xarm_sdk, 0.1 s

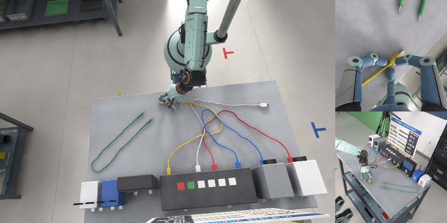R 380 -182 6, -4 -49 -87, -89 -38 25, 20, tips 0 -18 132, 16 9 132, -16 9 132. Base. Camera 832 -162 948, -39 -2 -92, 10 99 -7
arm.set_servo_cartesian([380.4, -181.9, 6.1, 163.9, -24.7, -60.1])
arm.set_gripper_position(122)
arm.move_thumb(0.0, -18.3, 132.2)
arm.move_index(15.7, 9.1, 132.2)
arm.move_middle(-15.9, 8.8, 132.3)
base.move(0.0, 0.0, 0.0)

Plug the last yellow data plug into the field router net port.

arm.set_servo_cartesian([380.0, -182.1, 5.6, 163.8, -24.7, -60.0])
arm.set_gripper_position(110)
arm.move_thumb(0.0, -15.6, 132.9)
arm.move_index(13.7, 8.0, 132.3)
arm.move_middle(-13.9, 7.7, 132.3)
